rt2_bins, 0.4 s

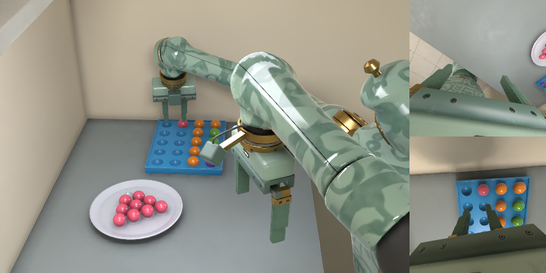R 332 -723 72, -6 -21 -98, -96 26 0, 36. L 407 -66 282, 0 0 -100, 0 -100 0, 110. Base. Camera 704 502 813, -30 -79 -53, -93 36 -1

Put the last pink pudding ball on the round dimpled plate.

0 107 105 122 121 130 98 173 128 128 128 128 128 128 0 128 128 128
